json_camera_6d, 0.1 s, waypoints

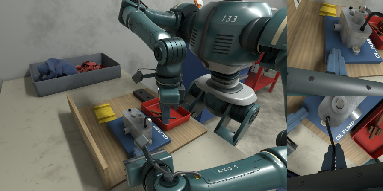R 67 72 498, 2 85 52, 2 -52 85, 4. L -20 167 481, -34 -6 94, 93 -16 33, 0. Base. Camera 432, 1 -86 -51
{"right": {"position": [0.067, 0.072, 0.498], "rotation": [-1.000, 0.002, 0.029, 0.023, -0.523, 0.852], "gripper": 0.004}, "left": {"position": [-0.020, 0.167, 0.481], "rotation": [-0.136, -0.985, -0.107, 0.931, -0.164, 0.325], "gripper": 0.000}, "base": [0.000, 0.000, 0.000]}

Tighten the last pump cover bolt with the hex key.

{"right": {"position": [0.065, 0.067, 0.493], "rotation": [-0.999, -0.007, 0.037, 0.035, -0.525, 0.851], "gripper": 0.000}, "left": {"position": [-0.018, 0.184, 0.491], "rotation": [-0.168, -0.983, -0.072, 0.930, -0.182, 0.320], "gripper": 0.000}, "base": [0.000, 0.000, 0.000]}
